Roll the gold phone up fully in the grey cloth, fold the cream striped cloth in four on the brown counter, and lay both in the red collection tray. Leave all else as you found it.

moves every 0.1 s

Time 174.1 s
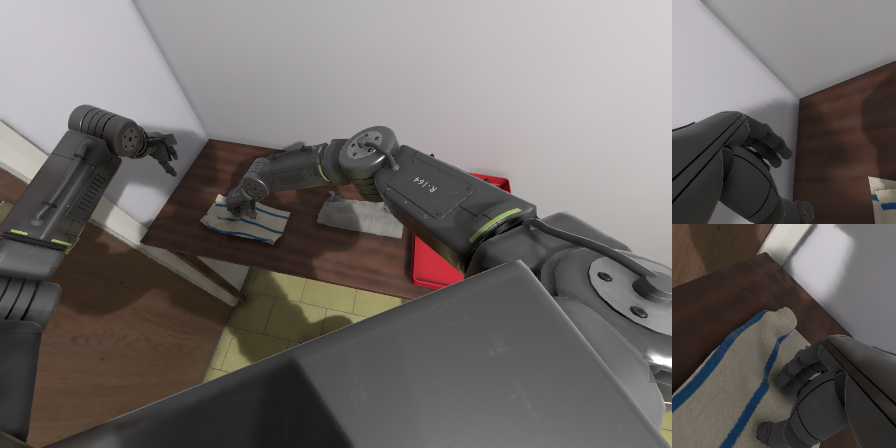C560 R433655348500600500403500524034t512515605i518561605m503561605r490561602l477565592e516575320 L398615359500600500534500406043t513489605i518433605m503433605r490433602l477431592e395580263

Rt500505500i500495500m500495500r500495500l500497500
Rt500506500i500495500m500495500r500495500l500497500
Ri500495500m500495500r500495500l500497500
Rt500507499i500495500m500495500r500494500l500497500
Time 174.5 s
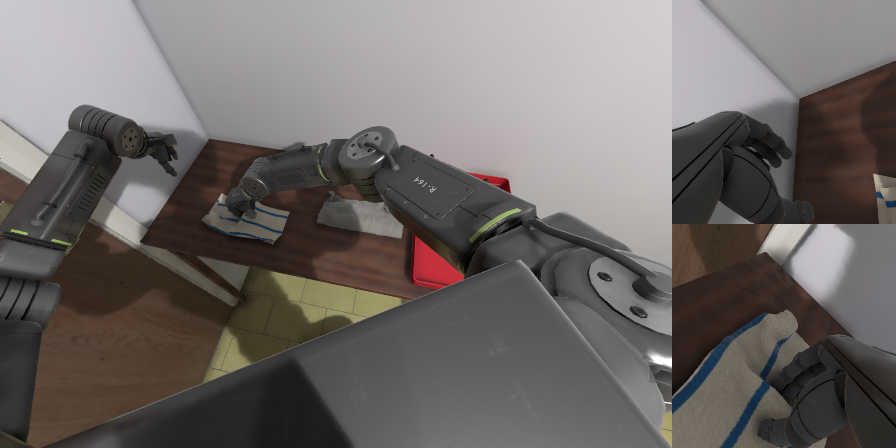C560 R433655348500600500403500524027t512517605i518557605m503556605r490555602l477562592e516575320 L398615359500600500534500406043t513489605i518433605m503433605r490433602l477431592e395580263

Rt500508499i500495500m500495500r500494500l500496500
Ri500495500m500495500r500494500l500495500
Rt501505500i500495500m500495500r500494500l500495500
Rt501504500i500495500m500495500r500494500l500494500
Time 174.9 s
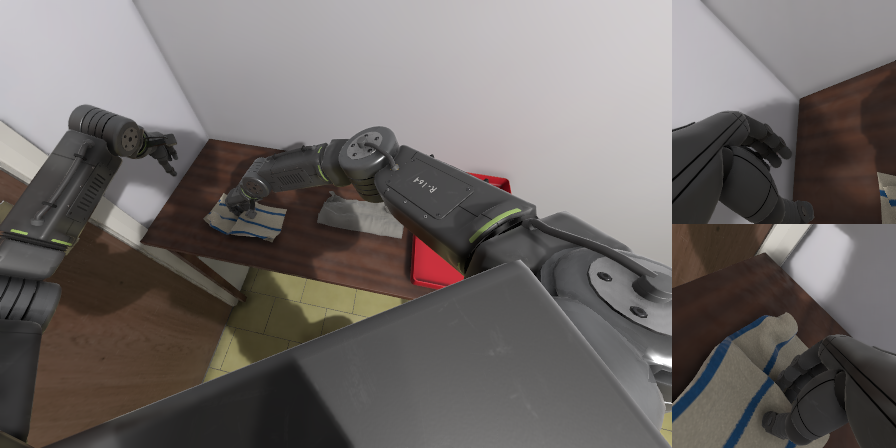C560 R433655348500600500403500524013t512524604i518551605m503549605r490547603l477556592e516575320 L398615359500600500534500406043t513489605i518433605m503433605r490433602l477431592e395580263

Rt500504500i500495500m500495500r500494500l500494500
Rt500505500i500494500m500495500r500494500l500494500
Rt500505500i500494500m500495500r500495499l500494499
Rt500506500i500493499m500494500l500493499
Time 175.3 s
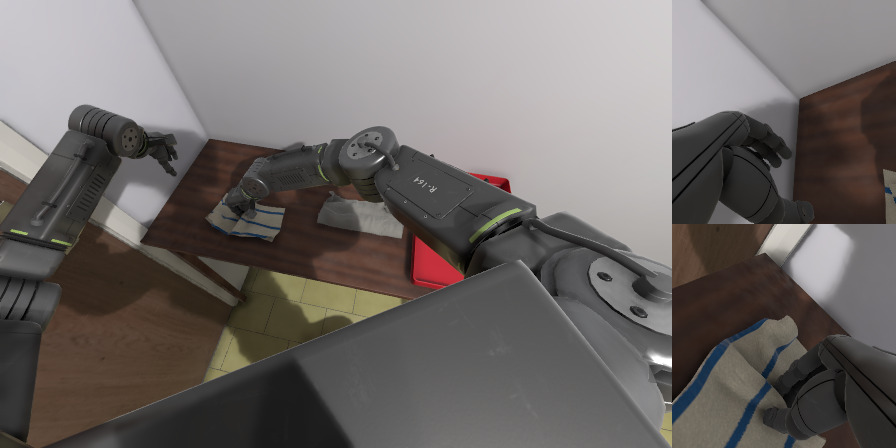C560 R433655348500600500403500524006t513527605i518546606m503544606r489540603l476549592e516575320 L398615359500600500534500406043t513489605i518433605m503433605r490433602l477431592e395580263

R503504498i500498499m500494499l500494500
Rt501511497i499493497m500497498r500499500l501493500
Rt502521493i499488495m501494497
Rt503528488i499485494m501492496
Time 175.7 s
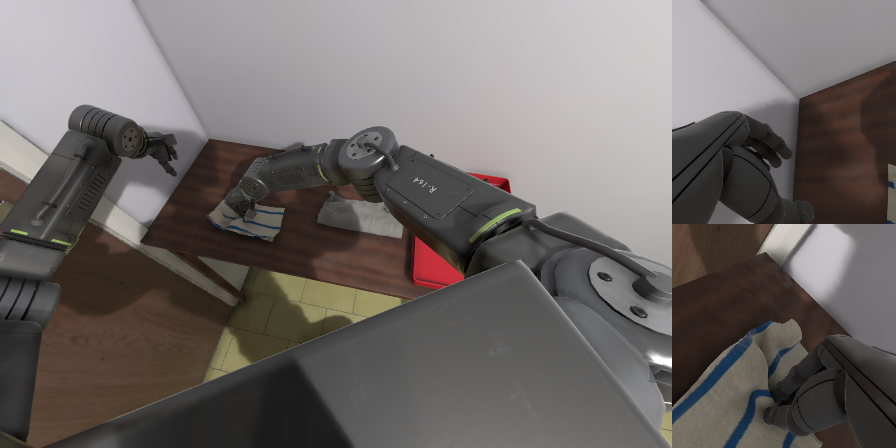C560 R433655348500600500403500524001t513528605i517542605m503541605r489539602l476541592e516575320 L398615359500600500534500406043t513489605i518433605m503433605r490433602l477431592e395580263

Rt503528488
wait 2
Ri500485493
hold
R503500498
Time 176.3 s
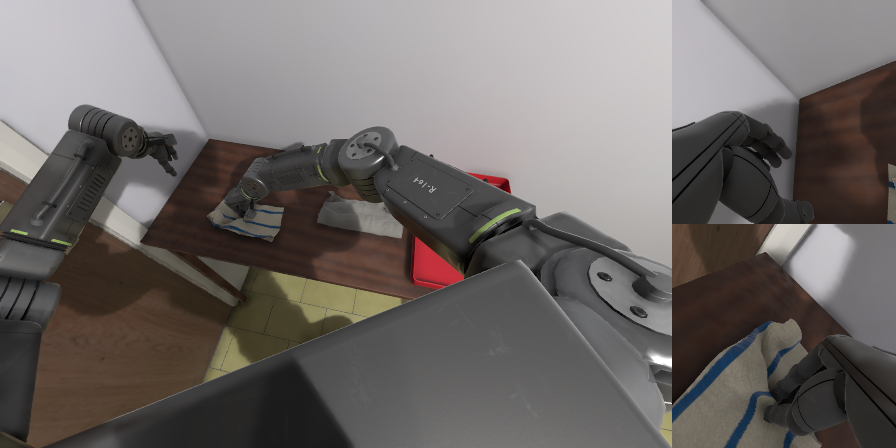C560 R433655348500600500403500524000t513529605i517542606m503541606r489539602l477539592e516575320 L398615359500600500534500406043t513489605i518433605m503433605r490433602l477431592e395580263

R503495498
R503487498
R502479498
R502478498
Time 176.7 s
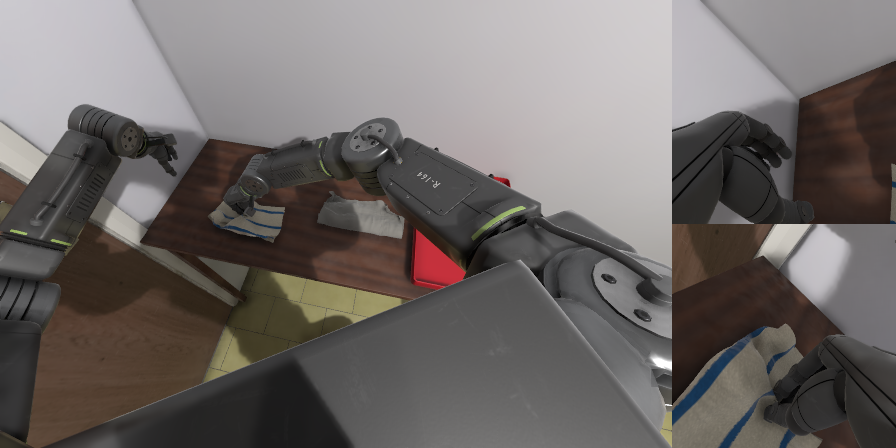C560 R433651347500600500403500524000t513529605i517542606m503542606r489539602l477539592e518572321 L398615359500600500534500406043t513489605i518433605m503433605r490433602l477431592e395580262

R502485498
hold
hold
hold
hold
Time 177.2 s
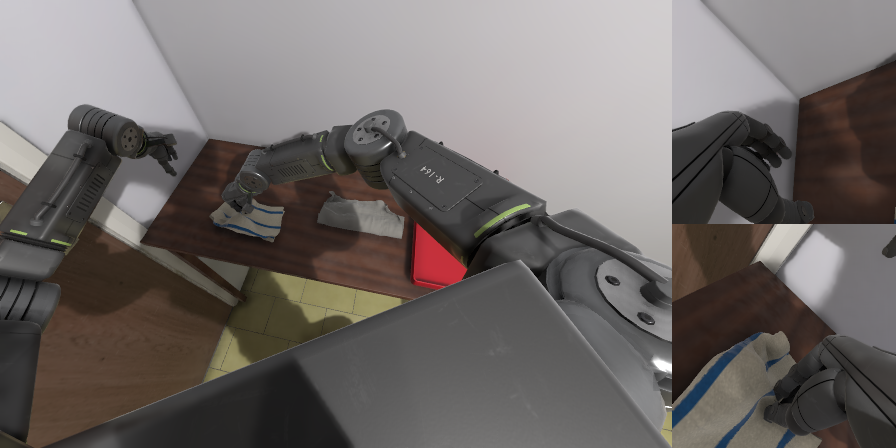C560 R433649347500600500403501524000t513529605i517542606m503542606r489539602l477539592e519570322 L398615359500600500534500406043t513489605i518433605m503433605r490433602l477431592e395580262

hold
hold
R502498498
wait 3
R501485498501500502500
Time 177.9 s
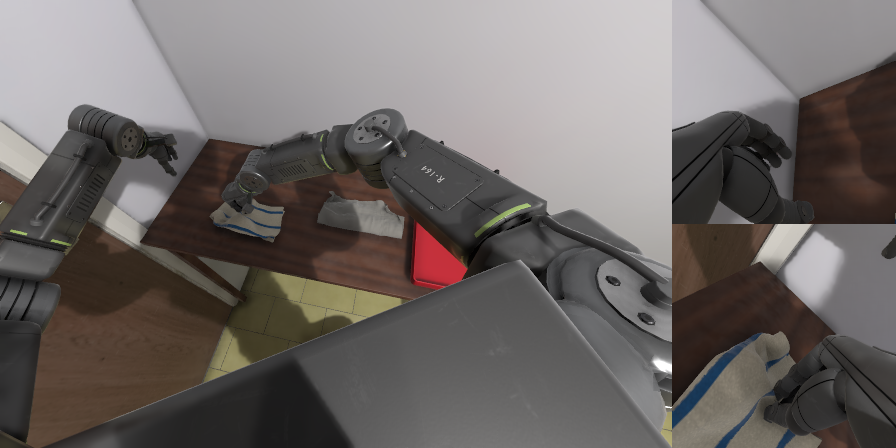C560 R433649347500600500403501524000t513529605i517542606m503542606r489539602l477539592e519570322 L398615359500600500534500406043t513489605i518433605m503433605r490433602l477431592e395580262

R501470498501500504500
R500453499502500507500e514468514
R501445499502500509500
R504448498503500511500
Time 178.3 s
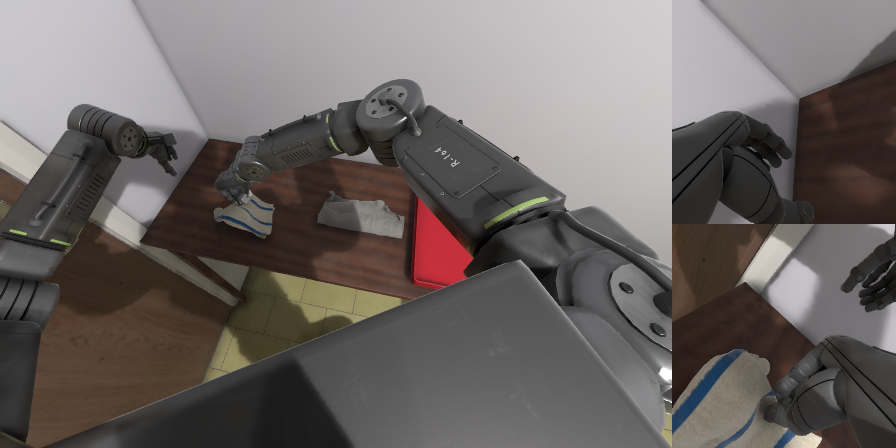C560 R433635347493600502403493524000t513529605i517542606m503542606r489539602l477539592e523561326 L398615359500600500534500406043t513489605i518433605m503433605r490433602l477431592e395580262

R508459496503500513500e533485511
R516486494503500514500e539511508
R525513492502500513500
R536529490502500511500
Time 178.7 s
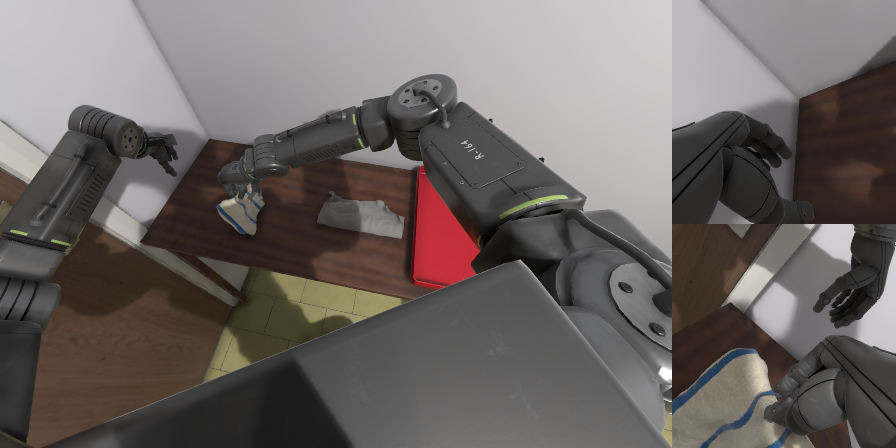C560 R435630346481598505405480523000t513530605i517542606m503542606r489539602l477539592e534561329 L398615359500600500534500406043t513489605i518433605m503433605r490433602l477431592e395580262

R545534488501500508500
R550533486
R551531486500500501500
R549531487500499498500
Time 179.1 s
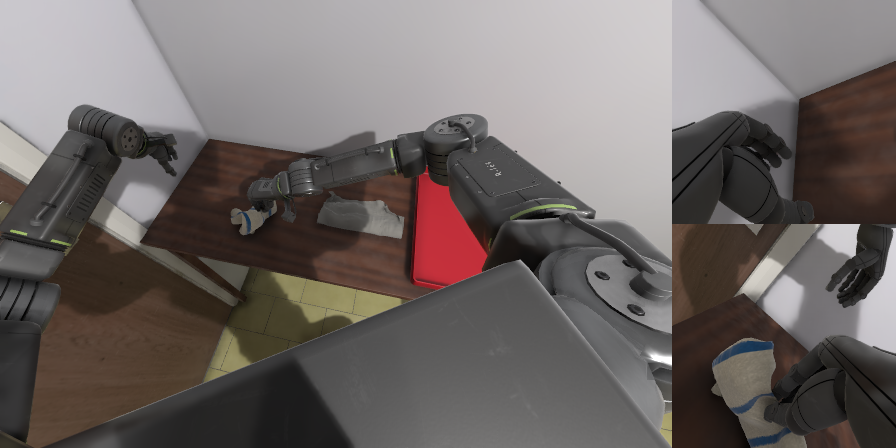C560 R451641342475597506406474523000t513530605i517543606m503542606r489539602l477539592e550574327 L398615359500600500534500406043t513489605i518433605m503433605r490433602l477431592e395580262

R546531488500499497500
R541529489499500496500
R535525490499500496500
R525517493
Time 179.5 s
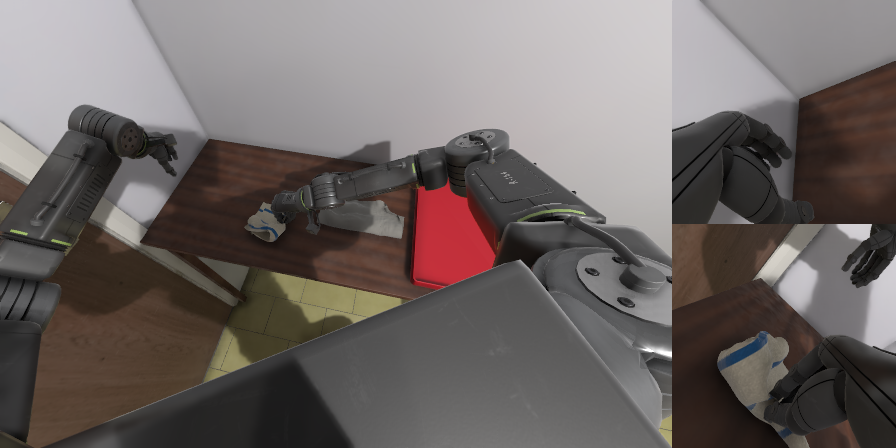C560 R463649340478597506405477523000t513530605i517543606m503542606r489539602l477539592e561579324 L398615359500600500534500406043t513489605i518433605m503433605r490433602l477431592e395580262

hold
hold
hold
R500500499
hold
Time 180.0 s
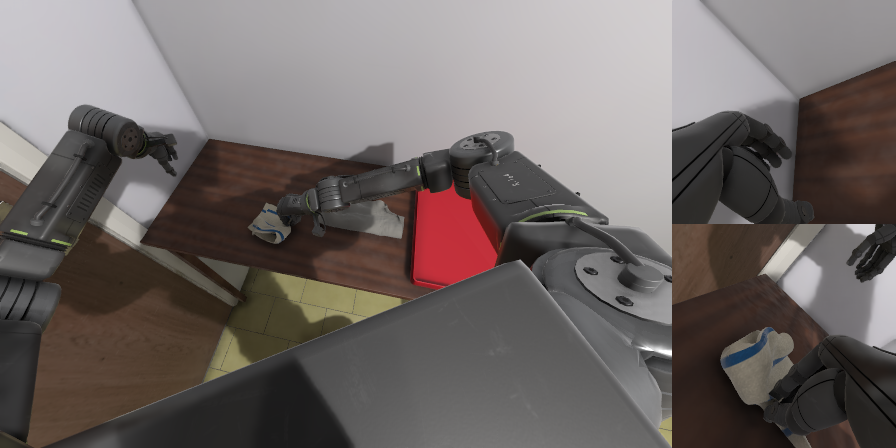C560 R466652339479598505405479523000t513530605i517543606m503542606r489539602l477539592e563579324 L398615359500600500534500406043t513489605i518433605m503433605r490433602l477431592e395580262

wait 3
R500500499
hold
hold
R500499499t502523490i499488495m501495496r500502500l499503501
R501497499t501506497i500503500m500508500r499511501l497512502
R501496499t500486500i501521501m500520500r499529502l498526502
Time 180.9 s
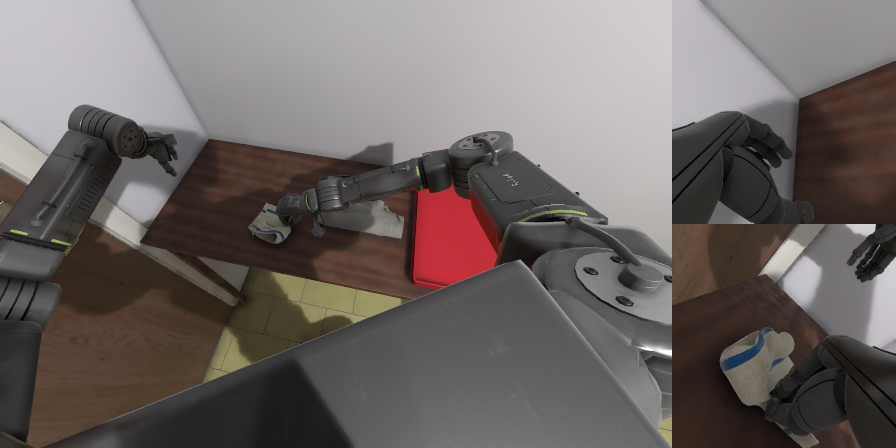C560 R466652339480598505405479523001t513532604i517545606m503547606r488546603l475547593e563579324 L398615359500600500534500406043t513489605i518433605m503433605r490433602l477431592e395580262

R502494499t500478500i501525500m500522500r500524500l500526500
R503487498t499477500i501521499
R505479497t500488500i500511499m500511499r501508498l502507498
R507471497t500496500r501505499l502505499
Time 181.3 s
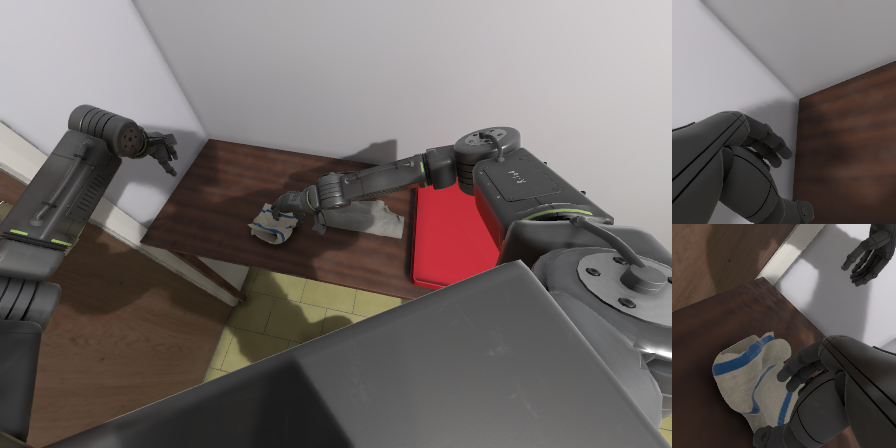C560 R467648339479598505405479523047t513509604i518569606m503568605r489568603l476569592e564578324 L398615359500600500534500406043t513489605i518433605m503433605r490433602l477431592e395580262

R508468497l501503499
R507475497
hold
R502493498
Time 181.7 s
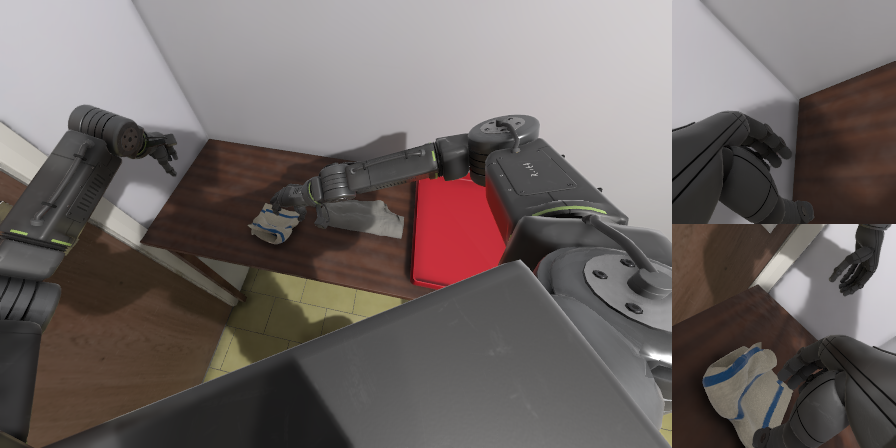C560 R469641338480598505405479523049t513509605i518570606m503570605r490570602l477572592e568573325 L398615359500600500534500406043t513489605i518433605m503433605r490433602l477431592e395580262

R501497499
hold
hold
R486500494499500495500t500497500i500503500m500503500r500503500l500503500
R472501488498500491500e460492511
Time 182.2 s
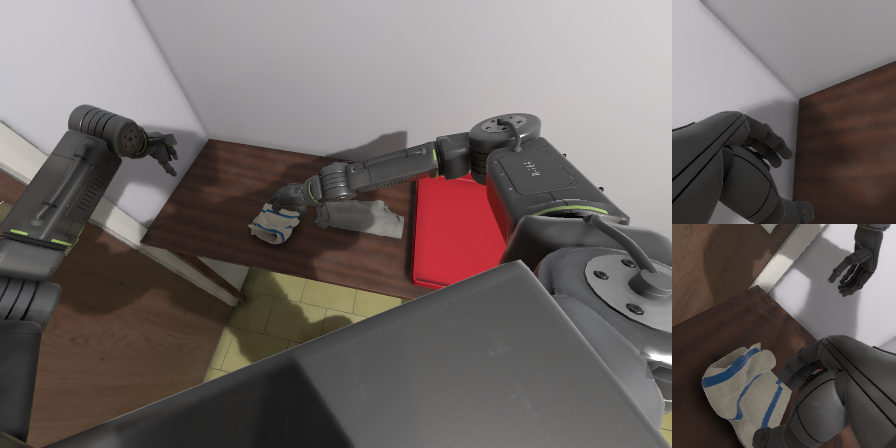C560 R469640338480598505405479523049t513509605i518570606m503570605r490570602l477572592e567572325 L398615359500600500534500406043t513489605i518433605m503433605r490433602l477431592e395580262

R458506483497500487500
R454513482497500485500
R464521485497500488500
R479527490
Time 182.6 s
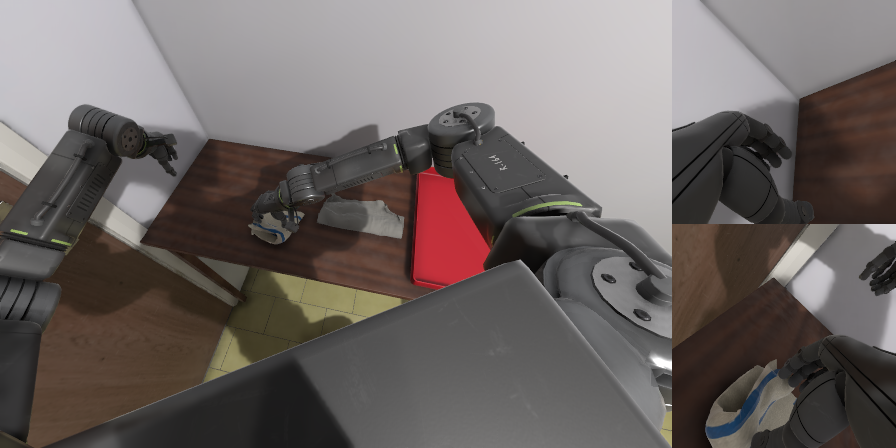C560 R456644333494600501403494524054t513506605i518573606m503573605r490573602l477575592e550570328 L398615359500600500534500406043t513489605i518433605m503433605r490433602l477431592e395580262

R492530495
R499529498
R501521499
R501512499
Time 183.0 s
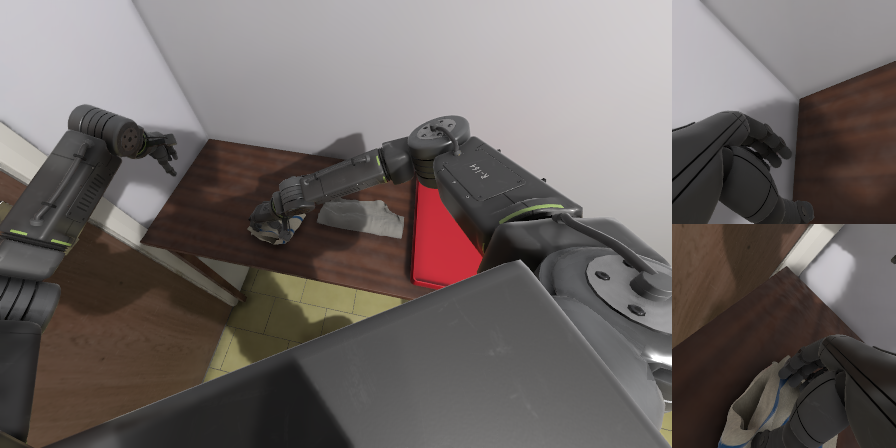C560 R454653332497600500403497524054t513506605i518573606m503573605r490573602l477575592e544576327 L398615359500600500534500406043t513489605i518433605m503433605r490433602l477431592e395580262

hold
hold
hold
hold
R501488499i500501500r500497500l500497500
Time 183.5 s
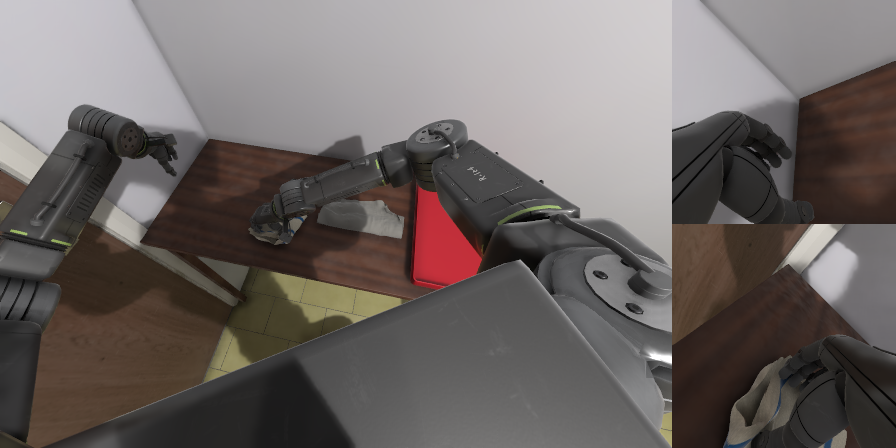C560 R454654332497600501403497524054t513506605i518573606m503573605r490573602l477575592e544577326 L398615359500600500534500406043t513489605i518433605m503433605r490433602l477431592e395580262

R503477500501500501500t500510500i500497500m500497500r500495500l500495500e507484506
R516468504502501506500t501519498i500491499m500495499
R530468509503502510500t502525496i500487499m500493499r500497500l500498500
R540476512503503513500t500494500i500501500m500500501r500502500l500502500
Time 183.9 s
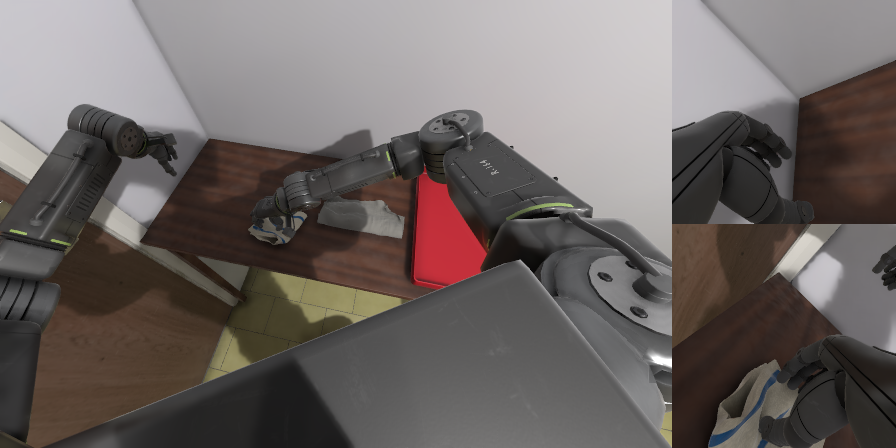C560 R457646333493600502403492524031t514523603i518565605m503568604r490568602l477570592e551573328 L398615359500600500534500406043t513489605i518433605m503433605r490433602l477431592e395580262

R541485512503503514500m500502501r500502500
R530494508i500506500
hold
R506499501501500502500
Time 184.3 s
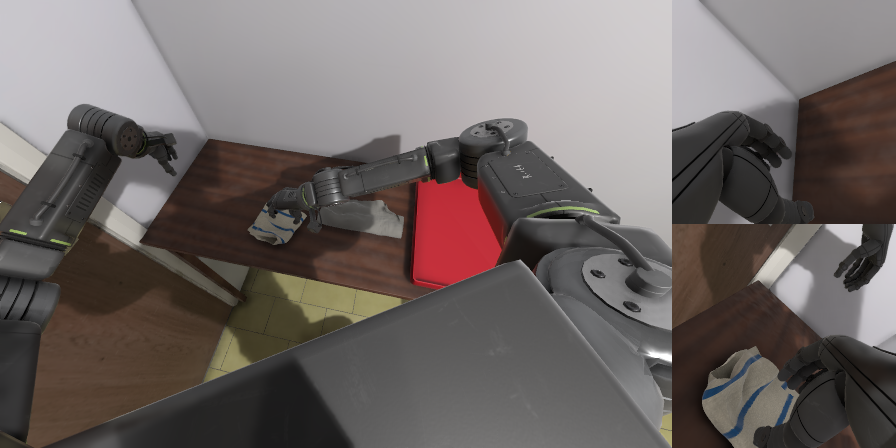C560 R466642337481598505406480527047t513509604i518570605m503570605r490570602l477572592e565575325 L398615359500600500534500406043t513489605i518433605m503433605r490433602l477431592e394580262

hold
hold
hold
R503505499500505500500
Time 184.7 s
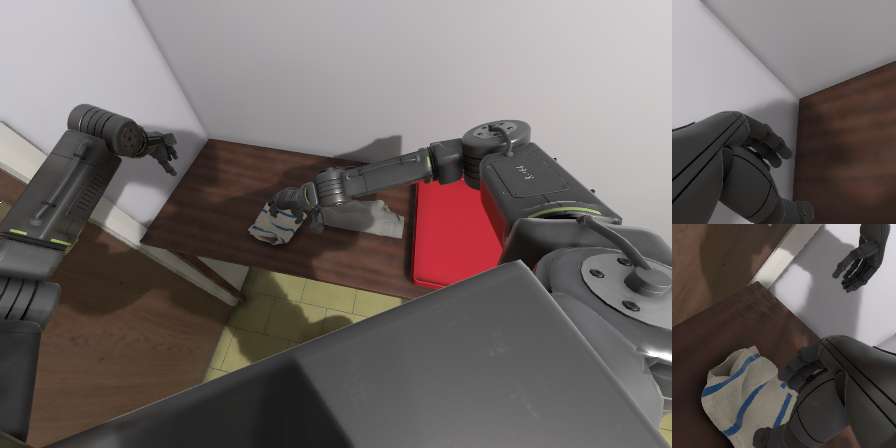C560 R467642337480598506406480526048t513509604i518570605m503570605r490570602l477572592e566575325 L398615359500600500534500406043t513489605i518433605m503433605r490433602l477431592e395580262

R505512499500509500500
R506521499500512501500
R506526499500511501500
R504527499500508501500
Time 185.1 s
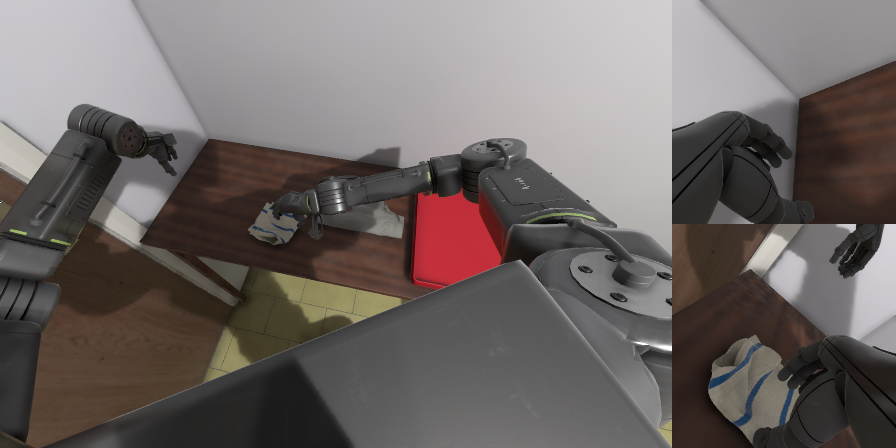C560 R468647337481598507409479536048t513509604i518570605m503570605r490570602l477572592e568582321 L398615359500600500534500406043t513489605i518433605m503433605r490433602l477431592e395580262

R503524499
R501516498
hold
hold
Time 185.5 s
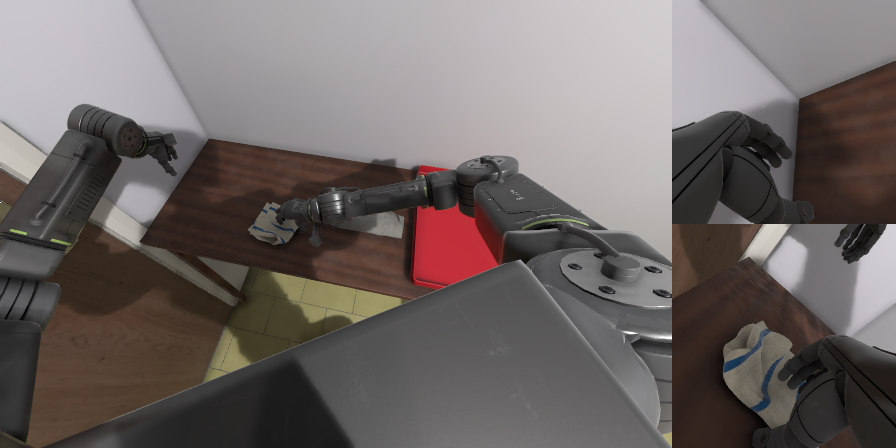C560 R468653337480598508410479539048t513509604i518570605m503570605r490570602l477572592e567587319 L398615359500600500534500406043t513489605i518433605m503433605r490433602l477431592e395580262

R501502499
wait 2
R500502500t500506500i500495500m500495500r500495500l500495500
R499502501
R498502501i500495500m500495500r500495500l500496500
